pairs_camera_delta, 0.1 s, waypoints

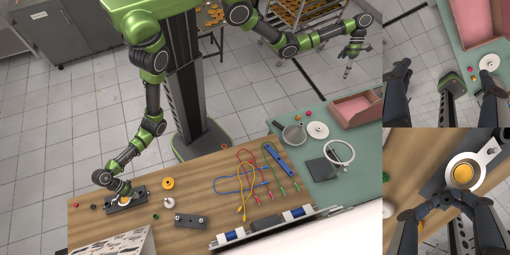R -304 344 1143, 9 46 89, -90 -34 27, 17, tips 0 -18 144, 12 16 146, -12 16 147. L 840 -340 1223, 15 49 86, -18 87 -47, 126, tips 0 75 145, 12 -74 147, -12 -74 147. Base. Camera 2047, -10 -49 -87

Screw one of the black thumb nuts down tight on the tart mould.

R: position x=+0 y=+1 z=+0 rotation rx=+1.4 ry=+7.5 rz=+13.5 grip=-14 thumb thumb_x=+0 thumb_y=+10 thumb_z=-4 index index_x=+0 index_y=-9 index_z=-4 middle middle_x=+0 middle_y=-11 middle_z=-4 | L: position x=+0 y=+0 z=+0 rotation rx=+0.0 ry=+0.1 rz=+0.0 | base forward=+0 left=+1 turn_left=+0.0
